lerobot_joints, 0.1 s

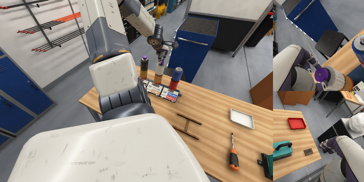R joints 99 32 -66 92 -113 98 -127, 611 -134 455, 0 0 -100, 100 0 0, 96, tips 15 -12 123, 21 106 124, 4 106 125, -13 107 122, -28 104 102. L joints 14 130 -57 112 -107 19 -111, 342 640 235, 0 0 -100, -75 -66 1, 14, tips 16 -26 124, 16 -67 125, 6 -43 73, -10 -41 64, -22 -40 58. Torso joints 821. Base. Head 79 49. Camera 66 76 649, 13 64 -76, 98 -20 0
{"right_j1.pos": 99.1, "right_j2.pos": 32.3, "right_j3.pos": -66.3, "right_j4.pos": 91.6, "right_j5.pos": -113.3, "right_j6.pos": 97.9, "right_j7.pos": -127.3, "right_grip.pos": 100, "right_thumb_x.pos": 14.9, "right_thumb_y.pos": -12.0, "right_thumb_z.pos": 123.1, "right_index_x.pos": 21.1, "right_index_y.pos": 105.6, "right_index_z.pos": 124.2, "right_middle_x.pos": 3.9, "right_middle_y.pos": 106.3, "right_middle_z.pos": 125.3, "right_ring_x.pos": -12.5, "right_ring_y.pos": 106.7, "right_ring_z.pos": 121.6, "right_little_x.pos": -28.1, "right_little_y.pos": 104.4, "right_little_z.pos": 102.2, "left_j1.pos": 14.5, "left_j2.pos": 129.8, "left_j3.pos": -57.1, "left_j4.pos": 112.0, "left_j5.pos": -107.4, "left_j6.pos": 19.2, "left_j7.pos": -111.3, "left_grip.pos": 14, "left_thumb_x.pos": 15.9, "left_thumb_y.pos": -26.3, "left_thumb_z.pos": 123.8, "left_index_x.pos": 15.6, "left_index_y.pos": -67.0, "left_index_z.pos": 124.9, "left_middle_x.pos": 6.2, "left_middle_y.pos": -43.3, "left_middle_z.pos": 72.6, "left_ring_x.pos": -9.8, "left_ring_y.pos": -40.6, "left_ring_z.pos": 64.2, "left_little_x.pos": -21.5, "left_little_y.pos": -39.5, "left_little_z.pos": 58.3, "t1.pos": 821.1, "forward.pos": 0.0, "left.pos": 0.0, "turn_left.pos": 0.0, "pan.pos": 78.7, "tilt.pos": 49.4}

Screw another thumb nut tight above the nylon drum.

{"right_j1.pos": 99.1, "right_j2.pos": 32.4, "right_j3.pos": -66.2, "right_j4.pos": 91.7, "right_j5.pos": -113.3, "right_j6.pos": 97.9, "right_j7.pos": -127.3, "right_grip.pos": 100, "right_thumb_x.pos": 14.9, "right_thumb_y.pos": -12.0, "right_thumb_z.pos": 123.1, "right_index_x.pos": 21.1, "right_index_y.pos": 105.6, "right_index_z.pos": 124.2, "right_middle_x.pos": 3.9, "right_middle_y.pos": 106.3, "right_middle_z.pos": 125.3, "right_ring_x.pos": -12.6, "right_ring_y.pos": 106.7, "right_ring_z.pos": 121.6, "right_little_x.pos": -28.2, "right_little_y.pos": 104.3, "right_little_z.pos": 102.2, "left_j1.pos": 16.0, "left_j2.pos": 128.8, "left_j3.pos": -56.0, "left_j4.pos": 113.0, "left_j5.pos": -111.1, "left_j6.pos": 24.9, "left_j7.pos": -104.0, "left_grip.pos": 0, "left_thumb_x.pos": 18.6, "left_thumb_y.pos": -60.9, "left_thumb_z.pos": 109.9, "left_index_x.pos": 20.8, "left_index_y.pos": -34.2, "left_index_z.pos": 110.7, "left_middle_x.pos": 6.4, "left_middle_y.pos": -43.3, "left_middle_z.pos": 69.7, "left_ring_x.pos": -9.8, "left_ring_y.pos": -40.5, "left_ring_z.pos": 61.1, "left_little_x.pos": -20.4, "left_little_y.pos": -39.2, "left_little_z.pos": 55.5, "t1.pos": 821.2, "forward.pos": 0.0, "left.pos": 0.0, "turn_left.pos": 0.0, "pan.pos": 78.6, "tilt.pos": 49.4}
